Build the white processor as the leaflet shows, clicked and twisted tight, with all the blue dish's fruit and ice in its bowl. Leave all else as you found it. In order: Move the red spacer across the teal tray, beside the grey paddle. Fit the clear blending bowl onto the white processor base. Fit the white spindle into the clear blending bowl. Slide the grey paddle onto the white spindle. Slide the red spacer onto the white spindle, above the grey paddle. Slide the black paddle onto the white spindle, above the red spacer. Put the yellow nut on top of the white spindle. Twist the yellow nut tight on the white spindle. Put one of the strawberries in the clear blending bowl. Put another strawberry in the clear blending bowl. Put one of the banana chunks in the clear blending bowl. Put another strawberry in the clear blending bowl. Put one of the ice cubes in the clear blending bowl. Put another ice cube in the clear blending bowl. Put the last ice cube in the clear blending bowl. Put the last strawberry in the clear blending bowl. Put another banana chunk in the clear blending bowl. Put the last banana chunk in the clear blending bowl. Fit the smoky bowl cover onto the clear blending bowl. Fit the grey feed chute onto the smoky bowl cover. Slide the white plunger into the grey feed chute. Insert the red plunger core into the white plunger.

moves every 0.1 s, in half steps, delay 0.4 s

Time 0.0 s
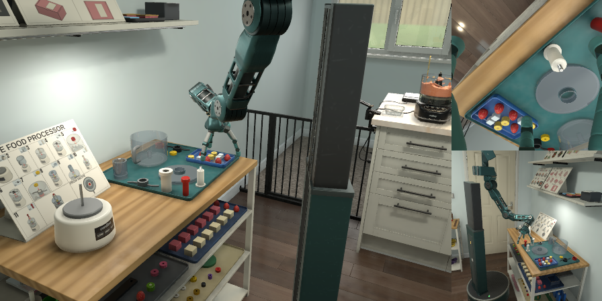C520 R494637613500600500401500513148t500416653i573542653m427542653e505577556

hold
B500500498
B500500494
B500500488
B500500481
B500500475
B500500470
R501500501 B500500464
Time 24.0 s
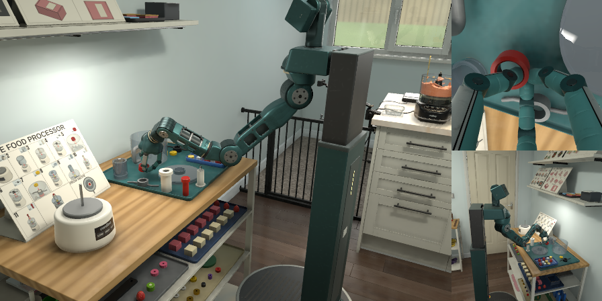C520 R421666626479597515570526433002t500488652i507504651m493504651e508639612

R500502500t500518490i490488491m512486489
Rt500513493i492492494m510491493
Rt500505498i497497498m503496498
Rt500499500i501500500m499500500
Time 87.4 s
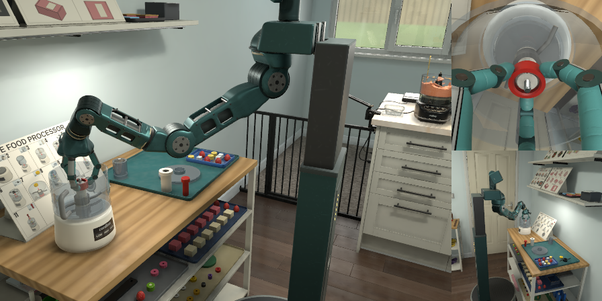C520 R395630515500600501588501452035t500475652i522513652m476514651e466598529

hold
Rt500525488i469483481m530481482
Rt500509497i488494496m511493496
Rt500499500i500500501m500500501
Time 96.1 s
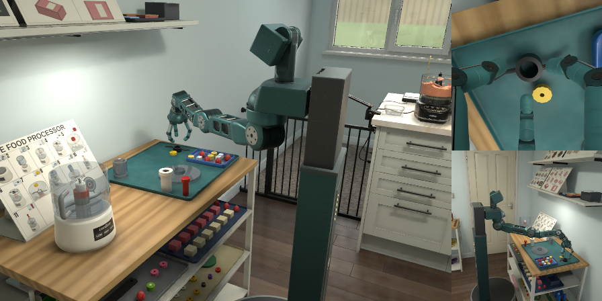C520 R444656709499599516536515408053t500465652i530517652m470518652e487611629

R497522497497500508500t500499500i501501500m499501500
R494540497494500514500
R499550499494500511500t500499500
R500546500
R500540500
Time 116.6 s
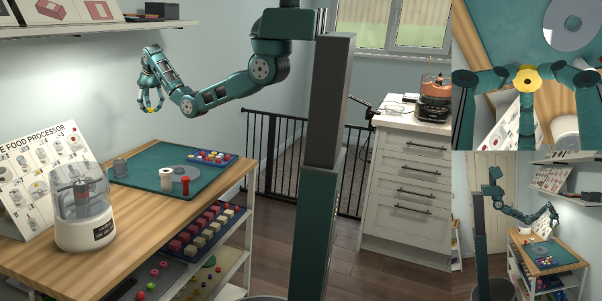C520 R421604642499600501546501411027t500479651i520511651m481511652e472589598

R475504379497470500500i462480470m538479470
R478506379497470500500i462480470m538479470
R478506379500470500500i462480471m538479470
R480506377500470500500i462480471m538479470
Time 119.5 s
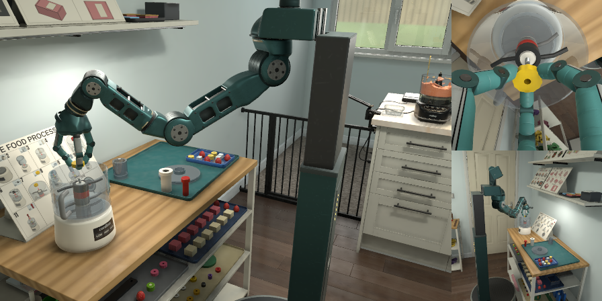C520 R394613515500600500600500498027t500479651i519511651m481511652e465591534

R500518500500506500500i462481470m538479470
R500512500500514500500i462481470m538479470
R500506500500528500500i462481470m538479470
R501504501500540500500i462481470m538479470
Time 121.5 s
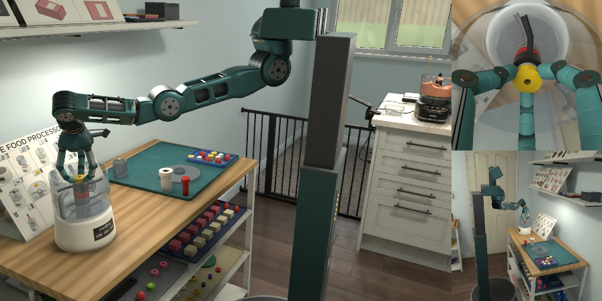C520 R395623515500600499513500401027t500479651i519511651m481511652e458565524

R500502506499496499500t500512495i482491491m518490491
R500502506499492499500t500499500i499500500m501500500
R501504504499482499500t500499500i501500500m499500500
R501504504499472499500t500499500m499500500
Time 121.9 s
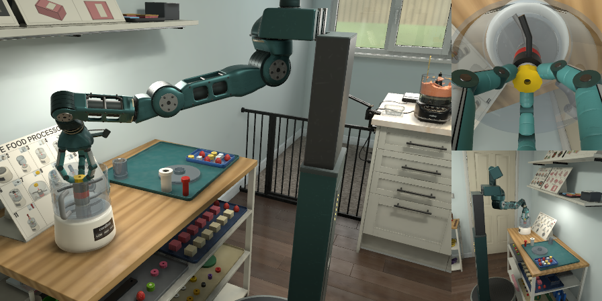C520 R395623515499600500512500401027t500479651i519511651m481511652e458565524

R501502504497452500500t500498500i501500500m499500500
R500500503496428498500t500496500i502501500m498501500
R501500501494412497500t500493500i506503500m494503499
R501498499493406498500t500493500m494503499
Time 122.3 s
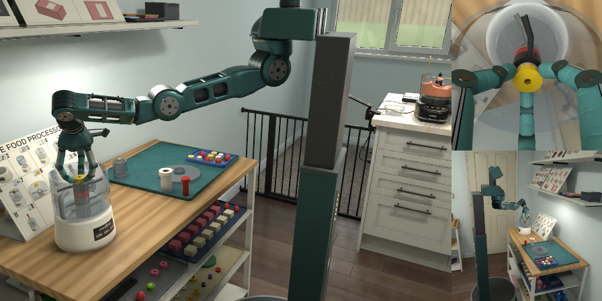C520 R395623515500600499522499402032t500477652i522512652m478512653e459572525

R501496499494406497500t500495501m496502500
R500498500496408496500
R499498499496408496500
R499500499496406496500
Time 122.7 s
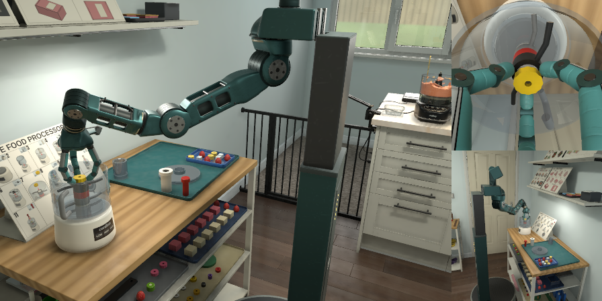C520 R395623515503600496569495428042t500471652i525515652m474515652e464586530

R500498500497430497500
R500498500499470499500
hold
R500500503
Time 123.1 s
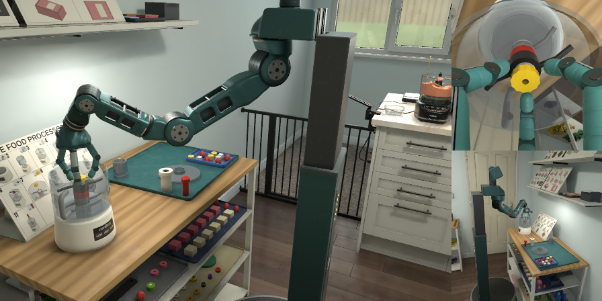C520 R395622515509600497599491490048t500468653i528516652m472516652e464590535

R500500503t500501500
R501500501500504500500t500506500i495497500m505497500
R500500500500508500500t500512500i491495500m510494500
R500500500500516500500t500512500i490494500m510494500
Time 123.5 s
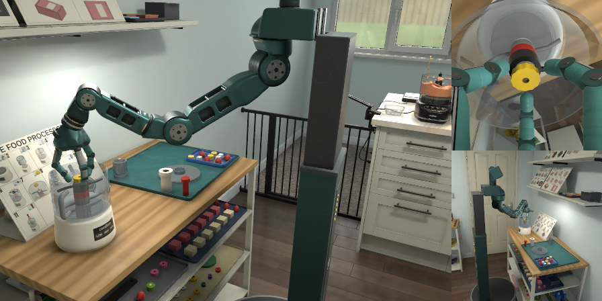C520 R395622515511599499599490513048t500468653i528516652m472516652e464590536

R500500500500526500500t500501500i494497500m503498500
R504500502500552500500t500505497i496498498m505497497
R504500502500586500500t500512493i489493493m514492492
R503500503499608499500t500514494i488493493m514492492
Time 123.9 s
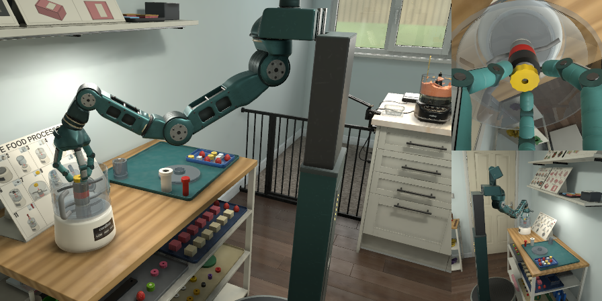C520 R395622515510599498599490508034t500475653i522513652m478513653e464590536

R503500503501614499500t500515493i487492492m515491491
R503498503501614499500t500516493i485491492m517489491
R501498501500614500500t500517492i484490490m520488489
R501498501500610500500m520488489
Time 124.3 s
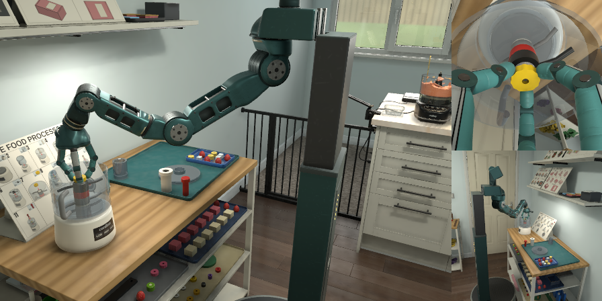C520 R395622515508599493591489461029t500476652i519511651m480512652e464588532

R501498501501604499500m519488489
R503498503501586499500m519488489
R503496503500546500500
R501496504500514500500
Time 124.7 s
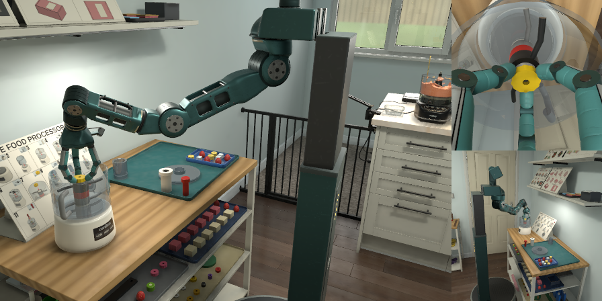C520 R395623515500599488530489405028t500477652i518511651m480512651e459576528

hold
hold
R501496504497494500500t500510496i490494495m512492494
R501498504497488500500t500502499i498499499m502499499
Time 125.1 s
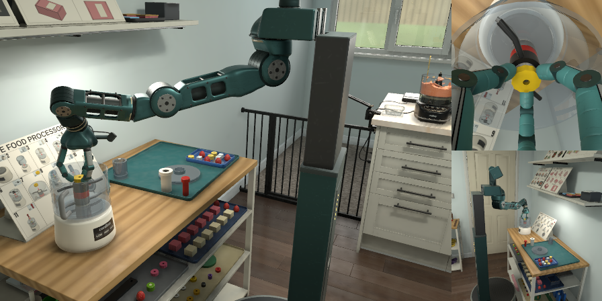C520 R395623515495599491481490402028t500477651i519511651m480512651e456565527

R501498504500478500500t500499500i501500500m499500500
R500498503500464500500t500498500i501501500m499500500
R499498501499432501500t500497500i501501500m500500499
R497500500499402501500t500497500i501501500m499500500
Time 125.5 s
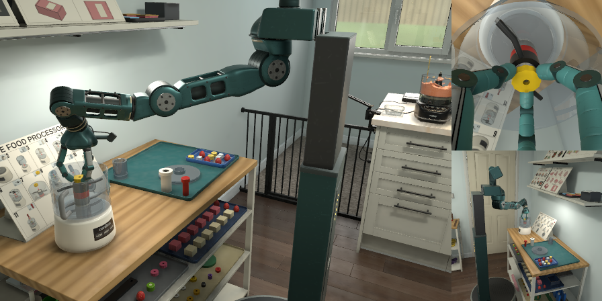C520 R395623515495599490483489402029t500477652i519511651m479512651e457567528

R499502499500388500500t500494500i505503500m496502500
R500500497500384500500t500495501i506503501m495503501
R501500499500384500500t500496501m496502500
R500500500500386503500i503502501
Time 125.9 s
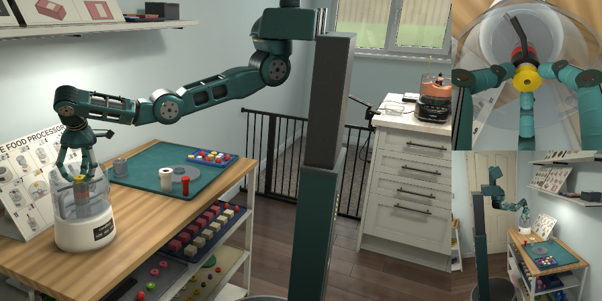C520 R395622515500599489521489403035t500475652i521512651m476514652e460578529

R499500501499386501500
R499500501500394500500t500499500
R497500500499434501500
R499500501499476501500
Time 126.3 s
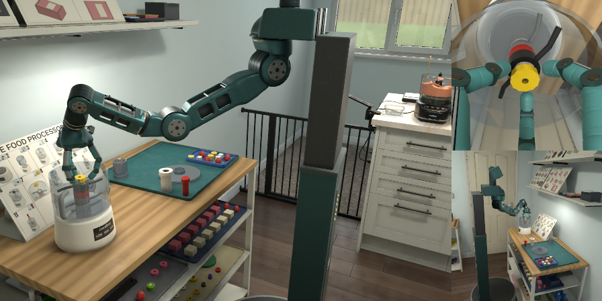C520 R395622515509599493588489453046t500469652i526515652m472516652e464588533

hold
hold
R501500501500506500500t500503500i498499500m501499500
R501500501500512500500t500508500i493496500m506496500
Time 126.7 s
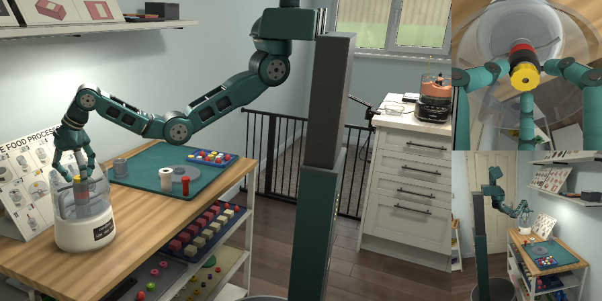C520 R395622515511599498599490512048t500468652i528516652m472516652e464590536

R500500500500522500500t500512500i490494500m509495500
R500500500500534500500t500510500i490494500m509495500
R501500501501566499500t500499499i496497500m504498500
R504500502500598497500t500505498i496498498m504498499
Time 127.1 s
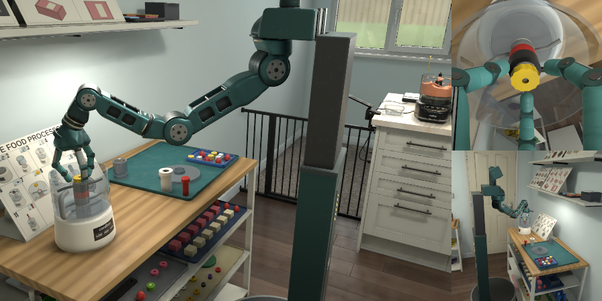C520 R395622515511599498599490510045t500470652i527515652m473516652e464590536

R504500502500612500500t500513495i488493493m512493494
R501500501501614501500t500521492i481489489m520488489
R501500501500614500500t500522490i479488488m523487487
R501498501500612500500
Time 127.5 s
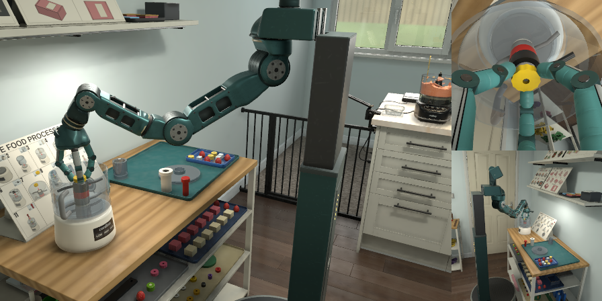C520 R395622515510599494595489472032t500474653i519511653m479512653e464588533

R501498501501608499500
R501498501501602499500t500520491m522486487
R500498503500570500500
R501498504500530500500
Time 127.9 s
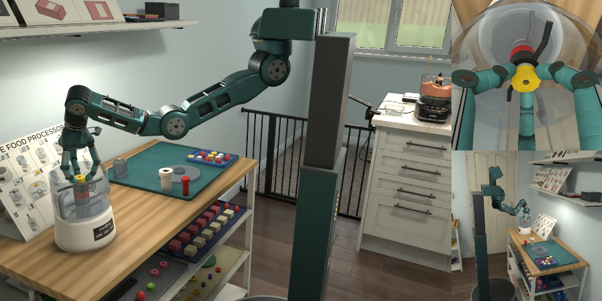C520 R395623515501599488542489410028t500477653i518510652m479512652e460579529

hold
hold
R500498506499494499500t500517492i481489489m520487488
R500498506497488500500t500508497i491495496m510494496
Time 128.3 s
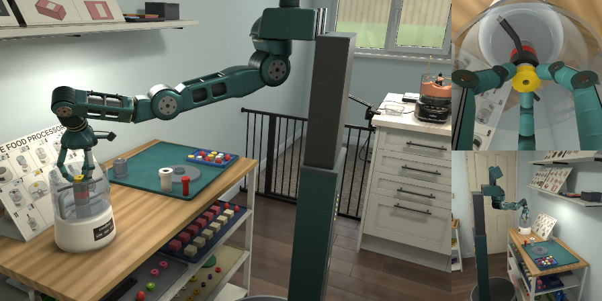C520 R395623515495599491482490402028t500477653i518510652m479512652e456566527

R500498506499478501500t500499500i500500501m500500501
R498498504500464500500t500499500i501500500m499500500
R499500501500432500500t500498500i501501500m499501500
R497502500499402501500t500498500i501501499m499500499
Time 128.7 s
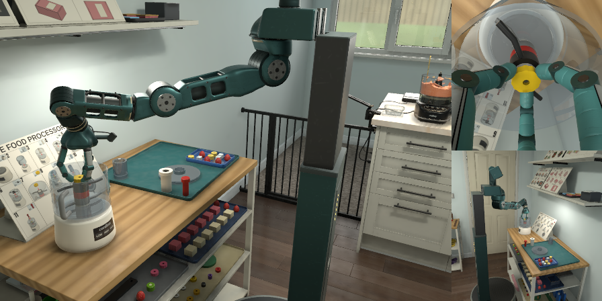C520 R395623515496599490483490402028t500477653i518510652m479512652e457566528

R499502501499388501500t500496500i502501499m498501499
R499500499500384500500t500493500i507504500m494503500
R500500497501384501500m495503500
R499500499500386503500i505503500m497502500
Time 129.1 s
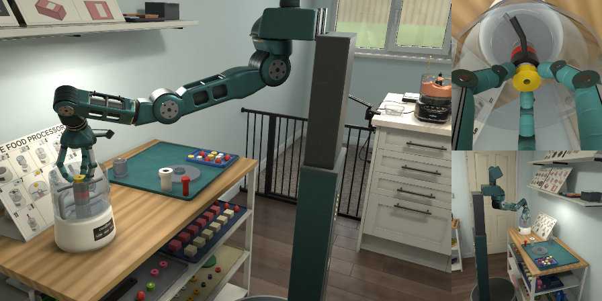C520 R395622515500599489521489403034t500475653i520512653m476514653e460578529

R500500500499386501500
R499500501500394500500
R499500501500432500500
hold
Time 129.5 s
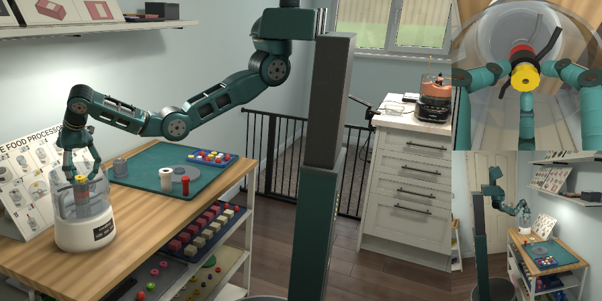C520 R395622515508599493588489453046t500468653i526515653m472516653e464588533

hold
hold
hold
R500500503500506500500t500504500i498499500m503498500
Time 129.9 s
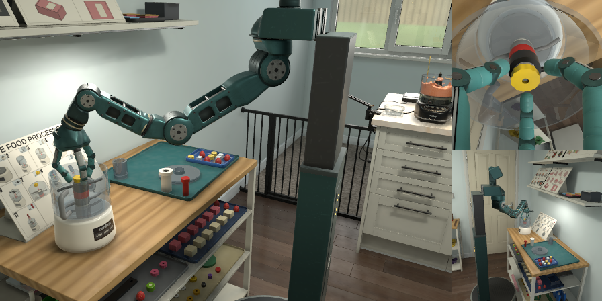C520 R395622515511599499599489513048t500468653i528516652m472516653e464590536

R500500503500512500500t500509500i493496500m507496500
R500500500500520500500t500513500i490494500m511494500
R501500499500532500500t500506500i490494500m510494500
R503500500500566500500t500503498i499499499m502499498
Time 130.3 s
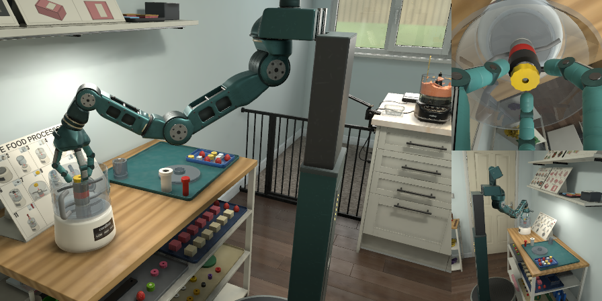C520 R395622515511599499599489511047t500469653i527516652m472516653e464590536

R503500503500598500500t500509495i493496495m509495494
R503500503500612500500t500517491i485491490m517490489
R501500501500614500500t500519491i482490489m521488488
R503498503500614500500i484490491m520488489
